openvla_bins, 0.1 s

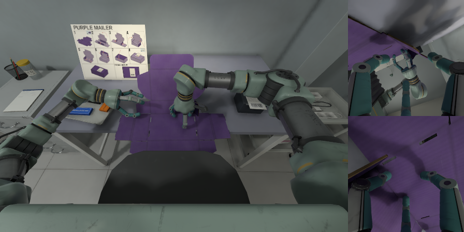R 44 12 640, -1 60 80, -83 44 -34, 73, tips 0 -44 147, 38 21 147, -40 23 147. L -163 -54 614, 92 20 33, -5 -78 63, 88, tips 0 60 145, 41 -24 147, -42 -24 147. Base. Head 0 53. Camera 1287, 0 -60 -80

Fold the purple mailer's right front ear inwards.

128 128 128 128 128 128 139 128 128 128 128 128 127 128 128 128 123 135 119 121 115 126 207 128 128 128 128 128 128 128 128 128 128 128 128 128 128
